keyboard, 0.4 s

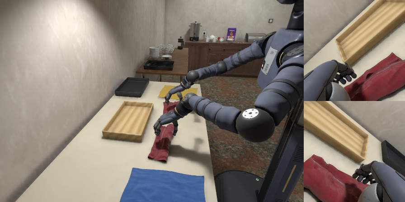R 144 540 1056, 0 100 0, -96 0 27, 68, tips 15 5 125, 21 88 125, 4 88 125, -12 89 122, -28 91 109. L 72 540 741, 0 100 0, 97 0 -25, 62, tips 15 -8 124, 21 -85 126, 4 -86 125, -13 -86 121, -28 -88 109. Base. Camera 1409, 0 44 90, 100 1 0

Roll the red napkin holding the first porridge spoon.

R> d1 f9 L> d1 f9 s1 x1
